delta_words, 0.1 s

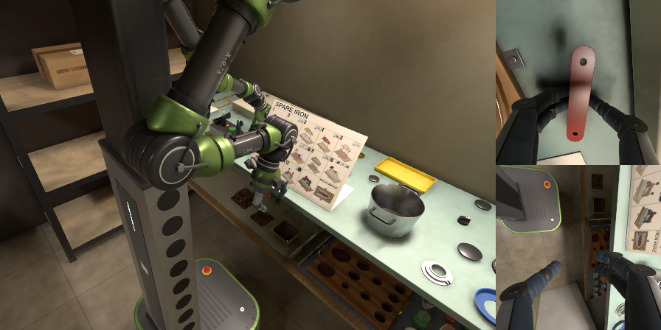R 97 611 668, 22 95 22, 67 -31 67, 49, tips 0 -34 146, 12 32 147, -12 32 147. L 103 758 1330, 0 100 0, 92 0 39, 26, tips 0 22 145, 12 -21 147, -12 -21 147. Base. Camera 775, 3 59 81, 100 -4 0

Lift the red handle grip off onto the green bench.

R right 0 tipaway 0 open 1t500500500i500500500m500500500 L right 1 away 1 tipaway 0 open 6t500504500i500496500m500496500
